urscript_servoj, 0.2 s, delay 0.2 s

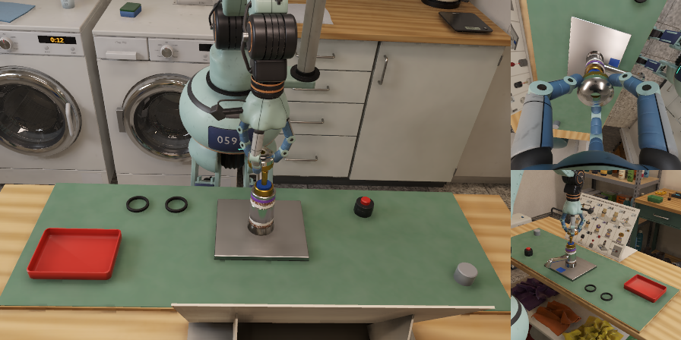R joints -7 13 107 -2 53 -156, 435 54 215, -1 -1 -100, -96 28 0, 44, tips 0 -31 147, 26 15 147, -26 16 146. Torso joints 280. Base. Camera 1176 -7 764, -79 5 -62, 3 100 5
servoj([-0.1262, 0.2233, 1.8614, -0.0271, 0.9318, -2.7159])
rq_move(175)
set_thumb([0.000, -0.031, 0.147])
set_index([0.026, 0.015, 0.147])
set_middle([-0.026, 0.016, 0.146])
set_torso([0.280])
set_base([0.000, 0.000, 0.0000])

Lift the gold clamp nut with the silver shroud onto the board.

servoj([-0.0317, 0.2492, 1.8626, -0.0070, 0.9046, -2.5268])
rq_move(202)
set_thumb([0.000, -0.015, 0.141])
set_index([0.008, 0.001, 0.138])
set_middle([-0.008, 0.005, 0.138])
